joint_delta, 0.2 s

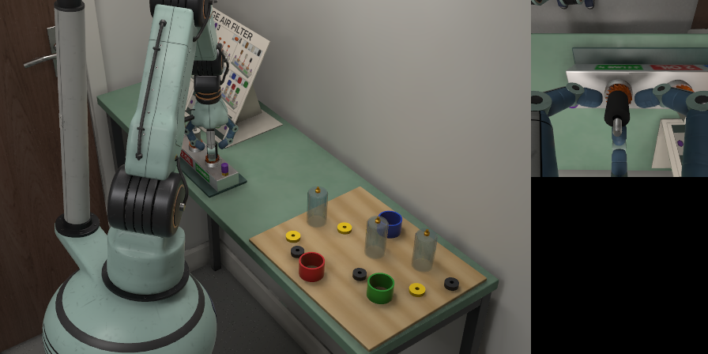R joints -47 26 112 -9 38 -7, 300 331 924, 0 -1 -100, 50 87 -1, 40, tips 0 -29 132, 24 13 132, -24 14 132. Torso joints 283. Base. Camera -465 -1045 1991, 45 67 -59, 83 -56 -1

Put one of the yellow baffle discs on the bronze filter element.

R500499500500501500501t500500500i501501500m500500500 B500500500
